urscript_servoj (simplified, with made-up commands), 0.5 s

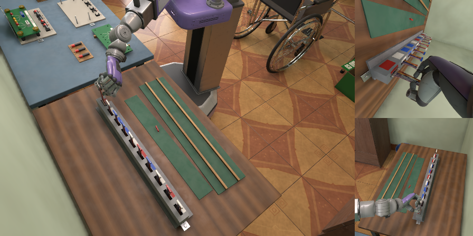R joints -37 81 57 44 -22 -124, 610 468 911, 86 20 -47, -25 97 -5, 0, tips 17 33 104, 18 61 105, 6 34 82, -8 30 73, -18 31 66. Torso joints 607. Base. Camera 649 1097 1593, -30 -50 -81, -90 43 7
servoj([-0.6520, 1.4183, 0.057, 0.7738, -0.3822, -2.1584])
rq_move(255)
set_thumb([0.017, 0.033, 0.104])
set_index([0.018, 0.061, 0.105])
set_middle([0.006, 0.034, 0.082])
set_ring([-0.008, 0.030, 0.073])
set_little([-0.018, 0.031, 0.066])
set_torso([0.607])
set_base([0.000, 0.000, 0.0000])

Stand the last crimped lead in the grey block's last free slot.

servoj([-0.6528, 1.3943, 0.058, 0.8146, -0.3649, -2.2024])
rq_move(254)
set_thumb([0.017, 0.034, 0.104])
set_index([0.019, 0.060, 0.104])
set_ring([-0.009, 0.030, 0.073])
set_little([-0.017, 0.032, 0.067])
